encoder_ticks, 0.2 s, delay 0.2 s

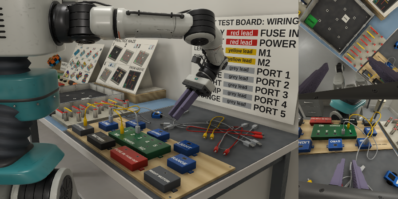R joints 78 88 -104 71 -52 99 40, 250 -496 61, -32 62 -71, 89 46 0, 21. L joints 122 1 -96 69 -58 97 -112, 439 -42 330, 0 0 -100, 0 -100 0, 128. Torso joints 336. Base. Camera -709 -447 364, 97 4 -25, 4 -100 0
2930,3046,870,2854,1458,3177,2502,21,3438,2060,959,2834,1386,3150,779,128,336,0,0,2048

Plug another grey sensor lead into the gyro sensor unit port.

2892,3013,852,2822,1479,3139,2470,21,3438,2060,959,2835,1386,3150,779,128,336,0,0,2048
